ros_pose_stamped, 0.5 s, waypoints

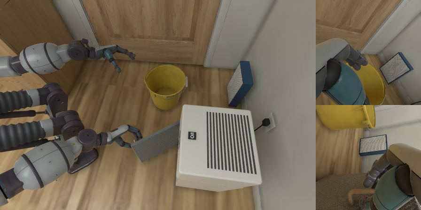R 353 -323 306, 32 -63 -71, 94 33 12, 21, tips 21 37 153, 30 78 155, 6 78 154. L 556 26 493, 33 -83 -44, -88 -44 17, 119, tips 21 13 152, 30 -130 154, 6 -130 154. Camera 316 -631 1172, 27 42 -87, 79 -61 -4
right_pose: {position: {x: 0.3532, y: -0.3228, z: 0.3059}, orientation: {x: 0.551, y: 0.742, z: -0.173, w: 0.341}}
right_gripper: {position: 0.0206}
right_thumb: {thumb_x: 0.0215, thumb_y: 0.0373, thumb_z: 0.1531}
right_index: {index_x: 0.0298, index_y: 0.0784, index_z: 0.1548}
right_middle: {middle_x: 0.0056, middle_y: 0.0782, middle_z: 0.1545}
left_pose: {position: {x: 0.5556, y: 0.0257, z: 0.4927}, orientation: {x: 0.745, y: -0.407, z: 0.409, w: 0.337}}
left_gripper: {position: 0.1190}
left_thumb: {thumb_x: 0.0214, thumb_y: 0.0135, thumb_z: 0.1519}
left_index: {index_x: 0.0299, index_y: -0.1295, index_z: 0.1536}
left_middle: {middle_x: 0.0058, middle_y: -0.1301, middle_z: 0.1545}

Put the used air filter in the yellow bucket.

right_pose: {position: {x: 0.3327, y: -0.2965, z: 0.3055}, orientation: {x: 0.509, y: 0.782, z: -0.108, w: 0.343}}
right_gripper: {position: 0.0306}
right_thumb: {thumb_x: 0.0215, thumb_y: 0.0322, thumb_z: 0.1531}
right_index: {index_x: 0.0298, index_y: 0.0833, index_z: 0.1548}
right_middle: {middle_x: 0.0056, middle_y: 0.0831, middle_z: 0.1545}
left_pose: {position: {x: 0.5556, y: 0.0257, z: 0.4928}, orientation: {x: 0.745, y: -0.407, z: 0.409, w: 0.337}}
